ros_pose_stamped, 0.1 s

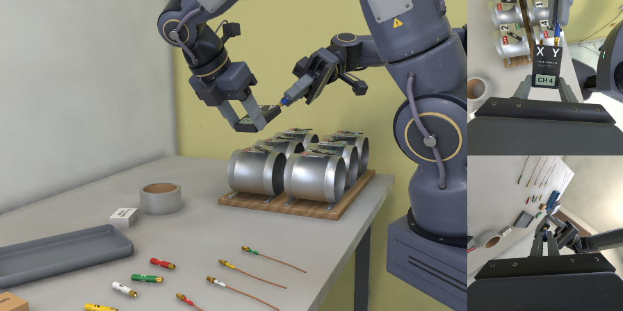R 419 231 254, -36 86 -37, -69 2 73, 9. L 388 340 217, 18 -57 -80, -93 -37 6, 53. Camera -397 713 342, 90 -39 -21, -41 -91 -3
right_pose: {position: {x: 0.4192, y: 0.2307, z: 0.2537}, orientation: {x: -0.423, y: 0.711, z: 0.556, w: 0.077}}
right_gripper: {position: 0.0085}
left_pose: {position: {x: 0.3881, y: 0.3403, z: 0.2165}, orientation: {x: 0.790, y: -0.526, z: 0.244, w: 0.198}}
left_gripper: {position: 0.0530}

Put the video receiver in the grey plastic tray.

right_pose: {position: {x: 0.4190, y: 0.2303, z: 0.2529}, orientation: {x: -0.370, y: 0.741, z: 0.560, w: 0.033}}
right_gripper: {position: 0.0000}
left_pose: {position: {x: 0.3887, y: 0.3405, z: 0.2169}, orientation: {x: 0.791, y: -0.523, z: 0.246, w: 0.199}}
left_gripper: {position: 0.0431}
